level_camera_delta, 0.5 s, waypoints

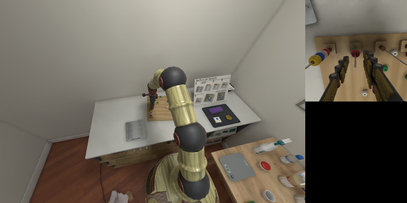R 2 840 626, 0 100 1, -3 -1 100, 36. Base. Head -11 51. Camera 1746, 0 78 63, 100 0 0

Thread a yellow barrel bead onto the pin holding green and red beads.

R686507554500500500500 B500500500
